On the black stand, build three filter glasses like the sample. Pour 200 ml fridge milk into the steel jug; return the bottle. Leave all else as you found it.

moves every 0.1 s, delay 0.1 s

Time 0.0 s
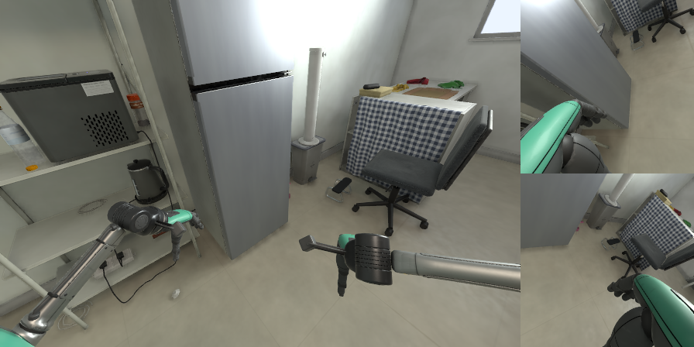C533 R548624323500600500532500595096t515488623i521606624m504606625r487607622l472604602e608544256 L444624348500600500467500406096t515512623i521394624m504394625r487393622l472396602e402594250 E519525

hold
E493500
E475499
E448498
E418498
E389497
E365496
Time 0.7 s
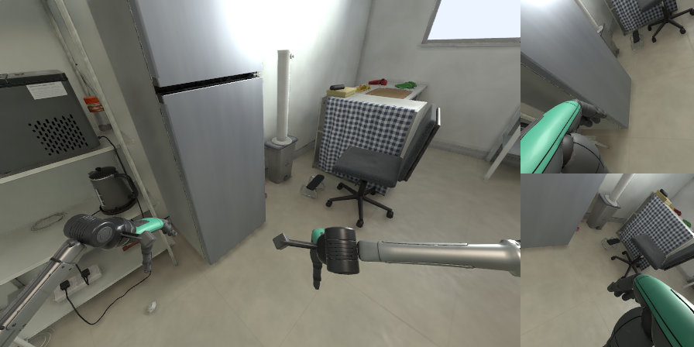C533 R525624331500600500510500600096t515488623i521606624m504606625r487607622l472604602e598544279 L418624331500600500489500401096t515512623i521394624m504394625r487393622l472396602e399594227 E506525

E347495
E337495
E333495
E337496
E349496
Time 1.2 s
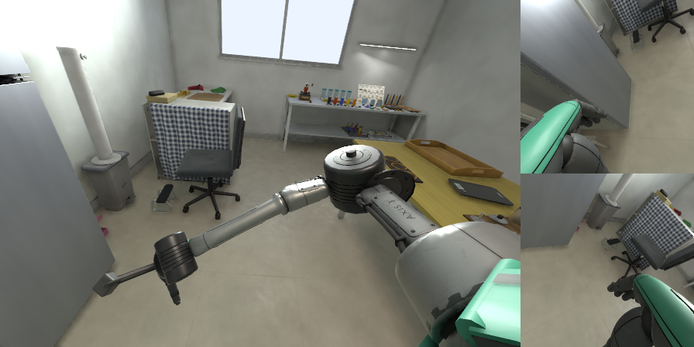C529 R442625313500600500434500575096t515488623i521606624m504606625r487607622l472604602e530545331 L369625234500600500565500424096t515512623i521394624m504394625r487393622l472396602e432595150 E459523

E367496
E392497
E422498
E454499
hold
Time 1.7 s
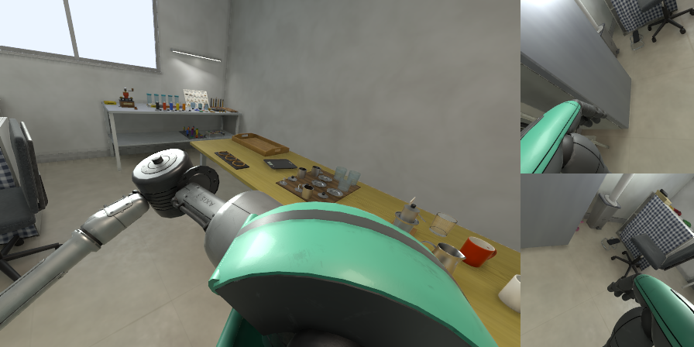C524 R403627260500600500402500522096t515488623i521606624m504606625r487607622l472604602e464547326 L390627153500600500597500477096t515512623i521394624m504394625r487393622l472396602e491597122 E423522

hold
hold
hold
hold
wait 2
B504499494
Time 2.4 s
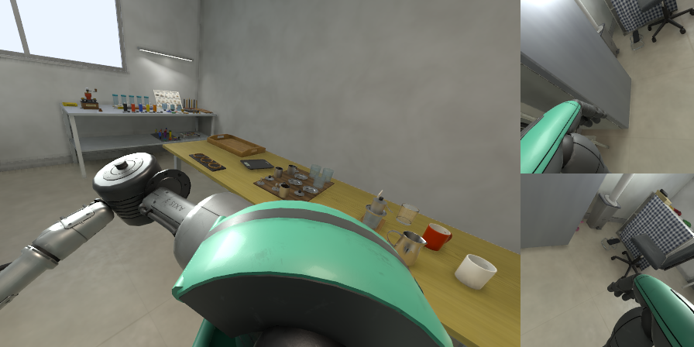C523 R401627255500600500401500517096t515488623i521606624m504606625r487607622l472604602e459548324 L394627148500600500598500482096t515512623i521394624m504394625r487393622l472396602e497597122 E420522

B510498482
L499500501 B517496469
B524494459
B530492449
B534490441
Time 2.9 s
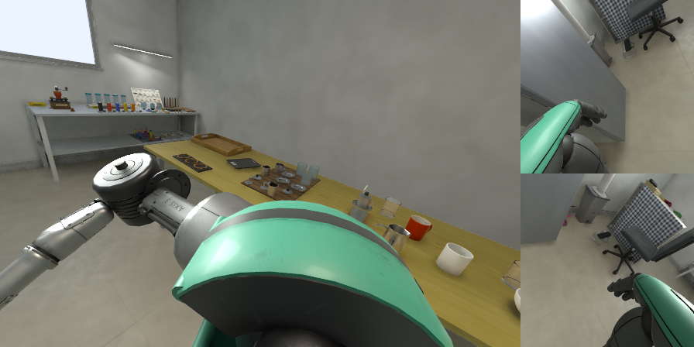C523 R401627255500600500401500517096t515488623i521606624m504606625r487607622l472604602e459548325 L394627148500600500598500482096t515512623i521394624m504394625r487393622l472396602e496597122 E420522

B537489436
B538489433
B538489432
B537489434
B535490439
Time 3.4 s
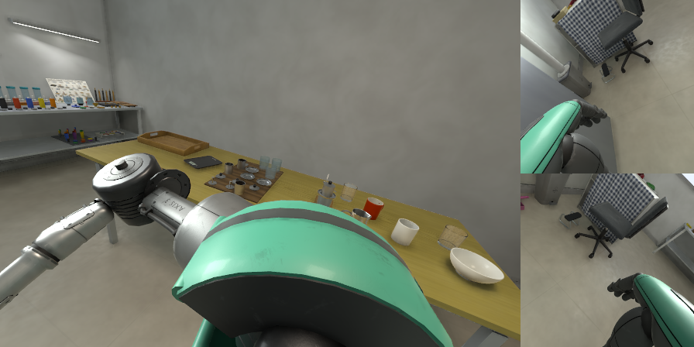C523 R401627255500600500401500517096t515488623i521606624m504606625r487607622l472604602e459548325 L394627148501600500598499482096t515512623i521394624m504394625r487393622l472396602e497597122 E420522

B531492446
B526493455
B520495466
B513497477
B506499489
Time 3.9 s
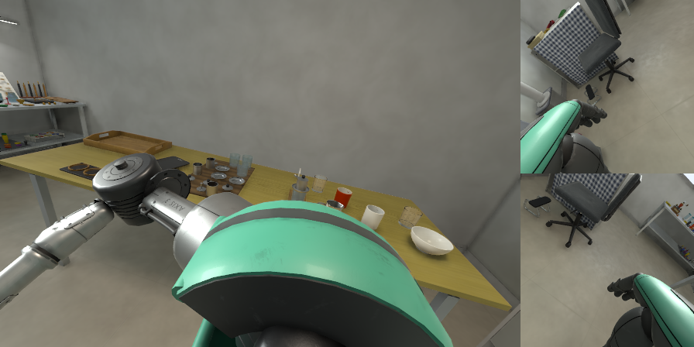C523 R402627255501600500401501517096t515488623i521606624m504606625r487607622l472604602e460548324 L394627148501600500598499482096t515512623i521394624m504394625r487393622l472396602e497597121 E420522

R502498499 B504501492
B509503484
B517505470
B524507457
B530508447
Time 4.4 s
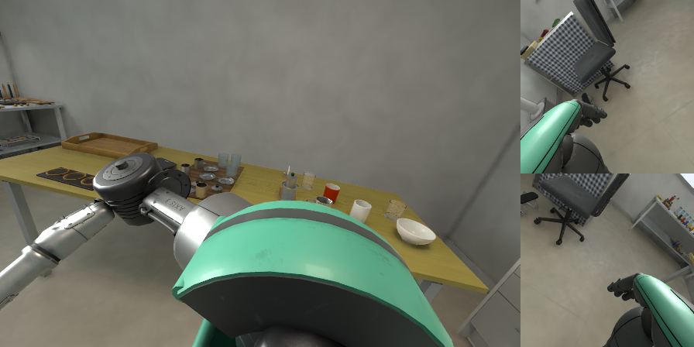C523 R401627255500600500401500517096t515488623i521606624m504606625r487607622l472604602e458548325 L394627148500600500598500482096t515512623i521394624m504394625r487393622l472396602e496597122 E420522

B535509439
B538509433
B539510430
B539510430
B537510433
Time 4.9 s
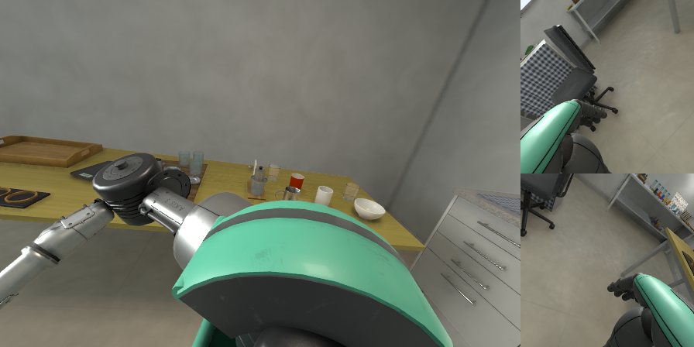C523 R401627255500600500401500517096t515488623i521606624m504606625r487607622l472604602e458548323 L394627148500600500598500482096t515512623i521394624m504394625r487393622l472396602e501597122 E420522

B534509439
B530508447
B525506456
B518505468
B510503482
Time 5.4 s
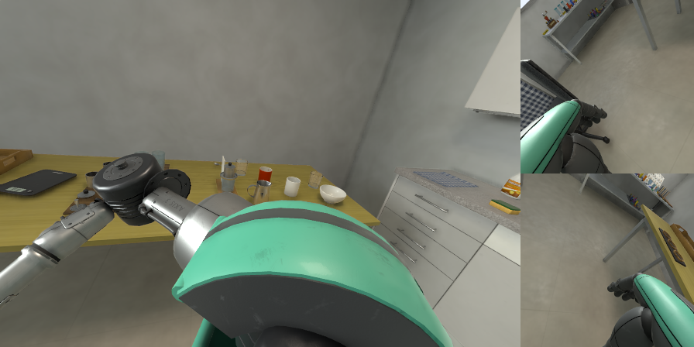C523 R402627255501600500401501517096t515488623i521606624m504606625r487607622l472604602e459548324 L394627148501600500598499482096t515512623i521394624m504394625r487393622l472396602e499597122 E420522

B504502491
B504505489
B509511476
B517517461
B523522448
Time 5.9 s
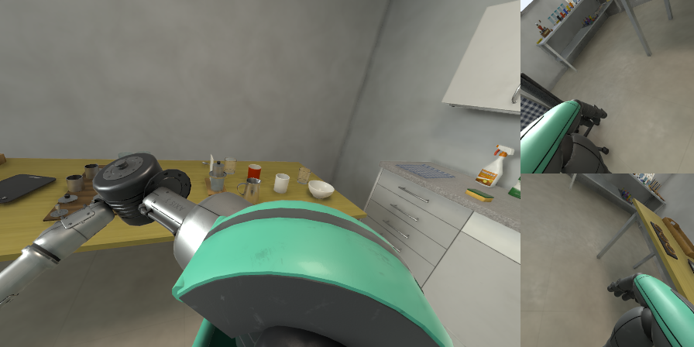C523 R401627255500600500401500517096t515488623i521606624m504606625r487607622l472604602e458548324 L393626148500600500598500482096t515512623i521394624m504394625r487393622l472396602e495597122 E420522

B527526438
B530529431
B532531427
B532531426
B531529428
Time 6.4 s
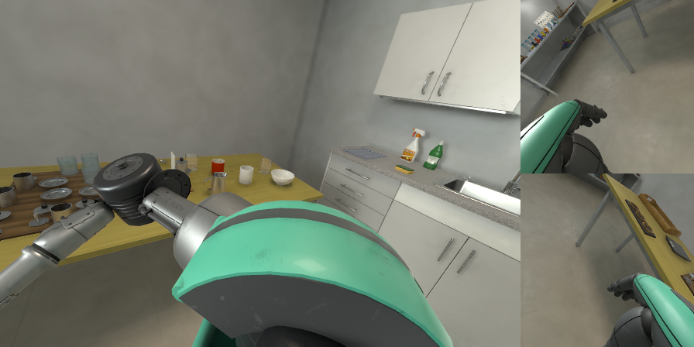C523 R401627255500600500401500517096t515488623i521606624m504606625r487607622l472604602e459548325 L394627148500600500598500482096t515512623i521394624m504394625r487393622l472396602e496597122 E420522

B528527434
B524524443
B519519454
B513514468
B507508482
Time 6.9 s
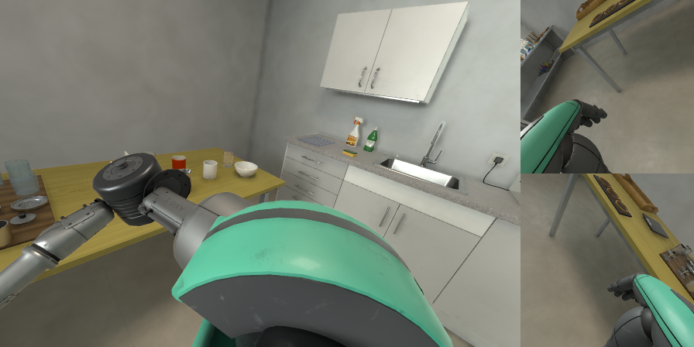C523 R402627255501600500401501517096t515488623i521606624m504606625r487607622l472604602e459548325 L394627148501600500598499482096t515512623i521394624m504394625r487393622l472396602e497597122 E420522

B503504491
B502507487
B503515473
B506524458
B508531446
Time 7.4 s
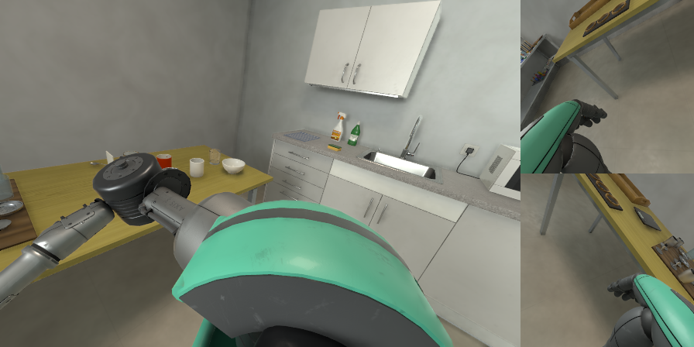C523 R401627255500600500401500517096t515488623i521606624m504606625r487607622l472604602e457548324 L394626147500600499598500482096t515512623i521394624m504394625r487393622l472396602e498597122 E420522

B510536437
B511539430
B511541426
B511541425
B511540428
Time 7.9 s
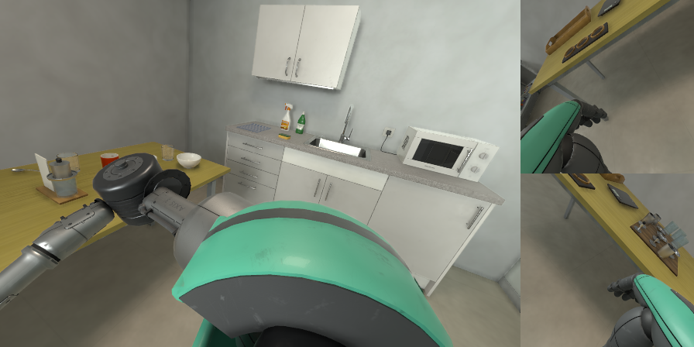C523 R401627255500600500401500517096t515488623i521606624m504606625r487607622l472604602e457548325 L394627148500600500598500482096t515512623i521394624m504394625r487393622l472396602e500597123 E420522

B510536435
B509531444
B507525454
B504518467
B502510482
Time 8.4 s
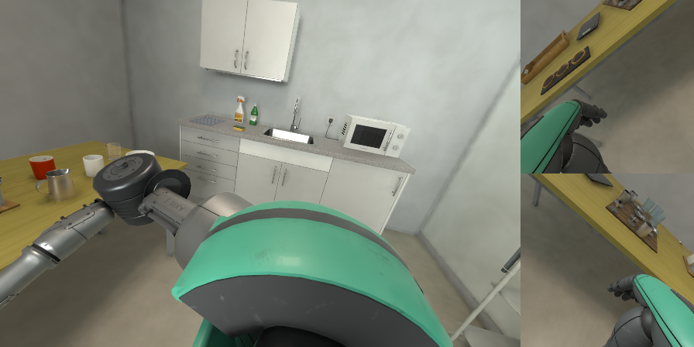C523 R402627255501600500401500517096t515488623i521606624m504606625r487607622l472604602e458548325 L394627148501600500598499482096t515512623i521394624m504394625r487393622l472396602e499597123 E420522

hold
hold
hold
hold
hold
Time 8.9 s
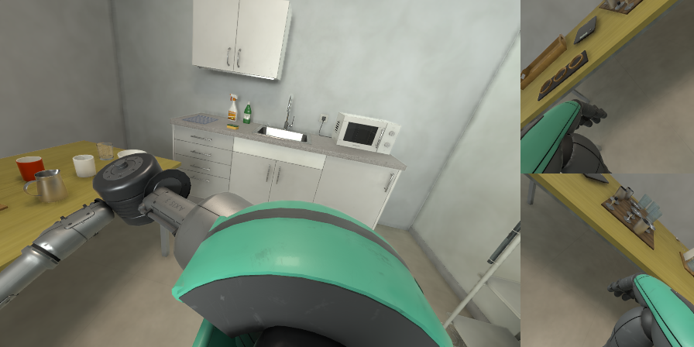C523 R401627255500600500401500517096t515488623i521606624m504606625r487607622l472604602e459548324 L394627148500600500598500482096t515512623i521394624m504394625r487393622l472396602e496597122 E420522

E502500
E515500
E539501
E571502
E603503
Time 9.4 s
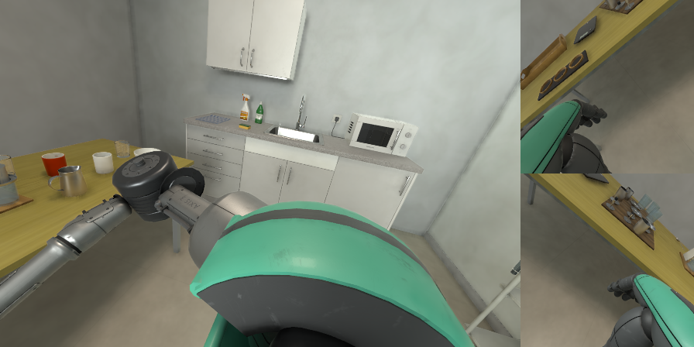C524 R406626268500600500405500530096t515488623i521606624m504606625r487607622l472604602e472547329 L384626163500600500595500469096t515512623i521394624m504394625r487393622l472396602e483597124 E427522

E630503
E648503
E657504
E656504
E645504
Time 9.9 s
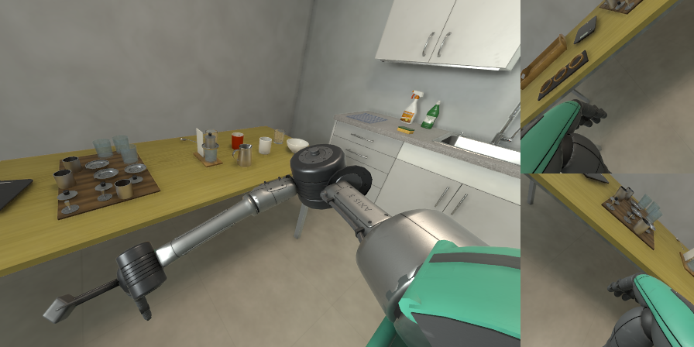C531 R462624324500600500452500588096t515488623i521606624m504606625r487607622l472604602e552545323 L373624263500600500548500412096t515512623i521394624m504394625r487393622l472396602e417595167 E471523

E624503
E595502
E561501
hold
hold
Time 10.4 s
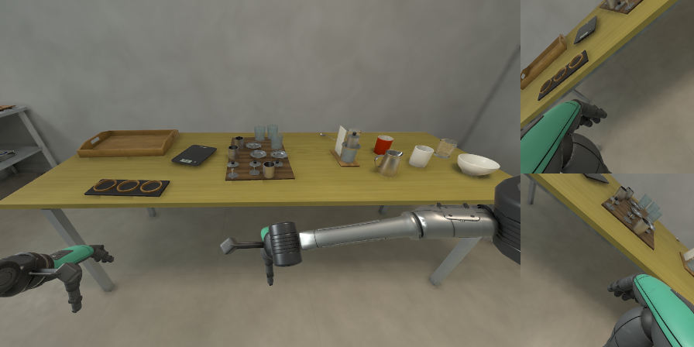C533 R513624333500600500498500600096t515488623i521606624m504606625r487607622l472604602e592544289 L406624320500600500501500400096t515512623i521394624m504394625r487393622l472396602e400594214 E499524

hold
hold
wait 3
R500503500 L500503500
R500510500e502515501 L500510500e499507500
R500518499499500500500e504528503 L500518499499500500500e497515500
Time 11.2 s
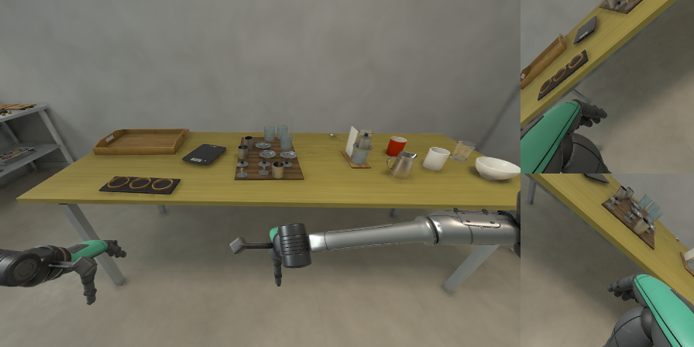C533 R514625332500600500500500600096t515488623i521606624m504606625r487607622l472604602e593546288 L407625321500600500499500400096t515512623i521394624m504394625r487393622l472396602e400594215 E500524

R501525500e505535504 L500525500e497522501
R500528501e504535505 L500527501e499523500
R500527500e503534505 L500526500e500522500
R500522499500500500500e503530505 L500522499500500500500e499521500
R500519500e504528505 L500519500e499521501
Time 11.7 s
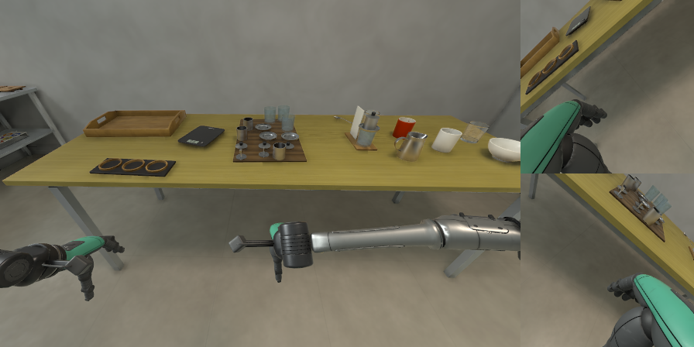C536 R514624325500600498500502600096t515488623i521606624m504606625r487607622l472604602e595549283 L407624314500600499499499400096t515512623i521394624m504394625r487393622l472396602e399591208 E500524

R500519501e504528506 L500520500e499521501
R500519500e504529506 L501520500e499522501
R500519500e504530506 L500519500e499522501
R500519500e504530506 L500519500e500522501
R500519500e504530506 L500518500e500522500
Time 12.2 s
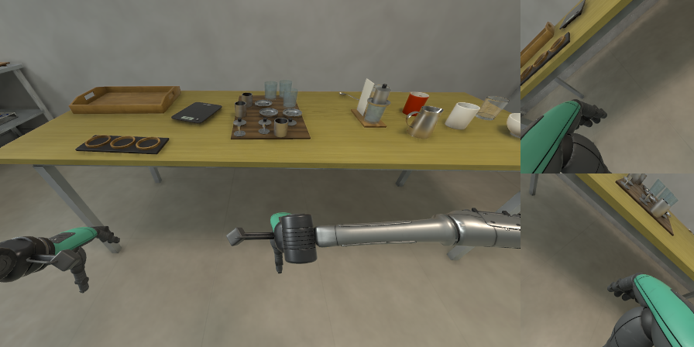C541 R514619317500600498500502600096t515488623i521606624m504606625r487607622l472604602e597549279 L407619306500600498499498400096t515512623i521394624m504394625r487393622l472396602e399587201 E500524

R500515500e504529506 L500516500e500522501
R500509500501500500500e505527506 L500509500501500500500e499521502
Re503516504 Le499513501
R500498500 L500498500
R500497500
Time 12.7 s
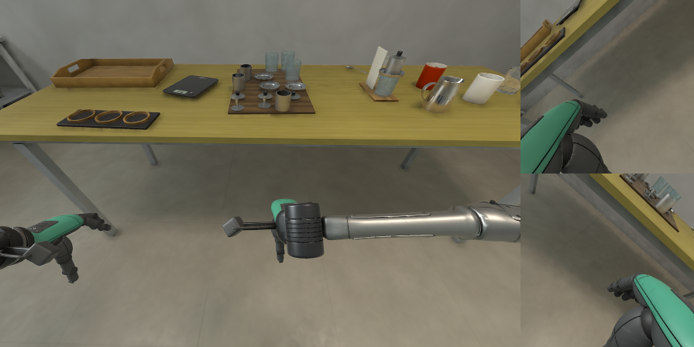C544 R514611312500600500500500600096t515488623i521606624m504606625r487607622l472604602e599548275 L407611301500600500499500400096t515512623i521394624m504394625r487393622l472396602e398583196 E500524

hold
hold
L503494503500501500500
L508483507500502500500
L513470512500503500500
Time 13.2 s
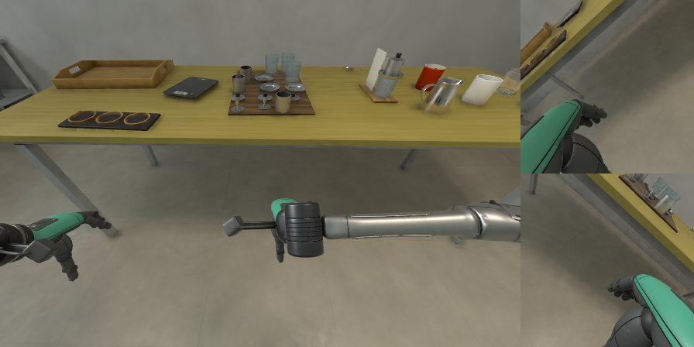C544 R514612312500600499500501600096t515488623i521606624m504606625r487607622l472604602e599548275 L409608303500600500498500400096t515512623i521394624m504394625r487393622l472396602e397583199 E500524

L517461516500504500500
L520455519500505500500
L521453520500506500500
L521452520500506499500
L521452520500505499500
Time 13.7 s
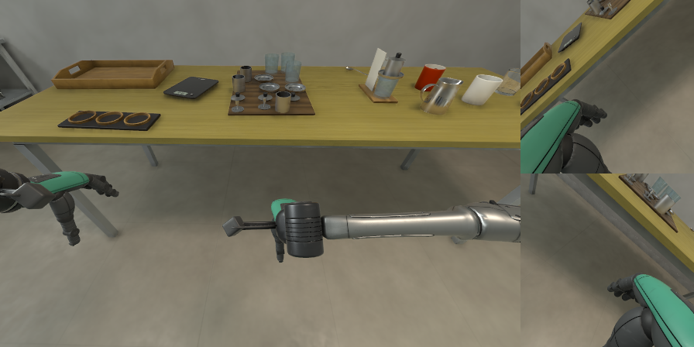C544 R514612312500600499500501600096t515488623i521606624m504606625r487607622l472604602e599548275 L419585313500600499489499401096t515512623i521394624m504394625r487393622l472396602e387573219 E500524

L521453520501505499500
L520452519501505500500e496475542
L520452519501505500500e504481546
L521451520501506499500e512485549
L522452520501506499500
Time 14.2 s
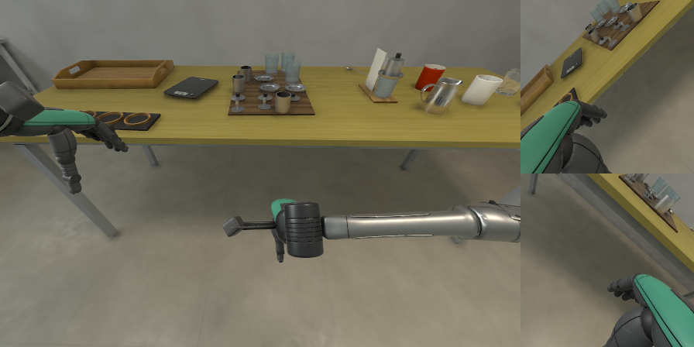C544 R514612312500600499500501600096t515488623i521606624m504606625r487607622l472604602e599548276 L429563322499600499481499402096t515512623i521394624m504394625r487393622l472396602e385562238 E500524

L522451520501506499500
L521451519501505500500e520475544
L521451519501505500500e517467538
L520453519501505500500e515462530
L519456517501505499500e517465526
